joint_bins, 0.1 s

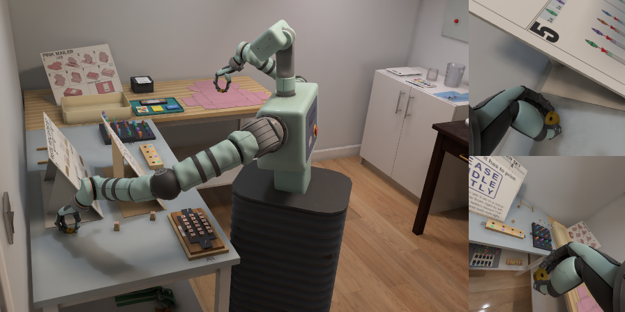R joints 7 76 30 126 111 -110 66, 396 -404 302, 0 0 -100, 100 -1 0, 18, tips 11 22 104, 20 53 105, 5 53 105. L joints 56 53 -58 56 68 -46 47, 647 400 13, 0 0 -100, -98 -18 0, 23, tips 13 -21 105, 20 -56 106, 5 -56 105. Torso joints 248. Base. Camera -233 1513 970, 25 -86 -44, -95 -30 5

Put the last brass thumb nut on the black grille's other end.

128 128 128 128 128 128 128 10 128 128 128 128 128 128 128 128 128 128 128 128 128 128 128 128 18 128 128 128 128 128 128 128 128 128 128 128 128 128
